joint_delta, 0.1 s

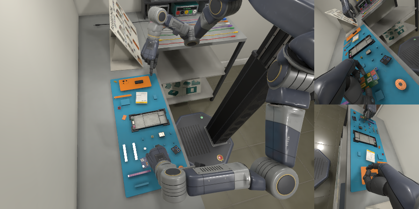R joints 72 33 -67 115 55 -103 -35, 374 -229 894, -11 -15 -98, 56 81 -19, 0, tips 33 78 94, 29 110 121, 5 40 64, -10 37 59, -22 38 55. L joints 63 52 -74 75 86 -87 -81, 456 266 828, -1 -1 -100, -6 100 -1, 23, tips 16 -20 107, 17 -72 108, 7 -44 66, -10 -41 59, -22 -40 54. Torso joints 576. Base. Camera 553 447 1518, -18 -55 -82, -97 24 5

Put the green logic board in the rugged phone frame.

R501499499499499501499500t500500500i500499500m500499500r500500500l500500501 L516470492555460556606496t500498499i500503499m500500500r500501501l500500501 B500500500
